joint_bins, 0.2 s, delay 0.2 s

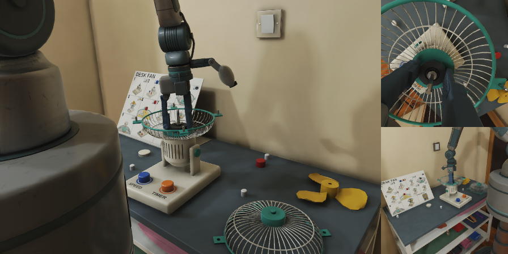R joints -28 44 114 -12 21 167, 479 222 183, 6 -5 -100, 79 -61 8, 49. Torso joints 411. Base. Camera 12 -460 464, 54 77 -33, 81 -59 -4

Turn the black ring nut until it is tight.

128 128 128 128 128 127 211 128 128 128 128
